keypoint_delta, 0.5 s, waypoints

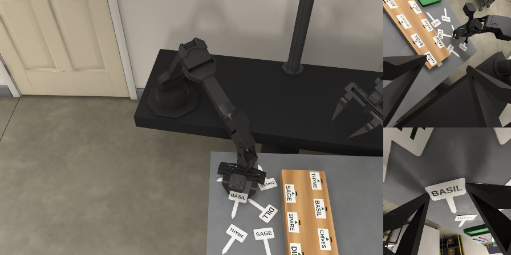R 108 1175 667, -9 95 -31, 96 -1 -30, 59. L 404 916 737, -61 75 -24, -58 -22 78, 66. Camera 2039, -3 78 63, 100 4 0

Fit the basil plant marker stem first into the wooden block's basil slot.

R499494502505500507485503511 L500500500
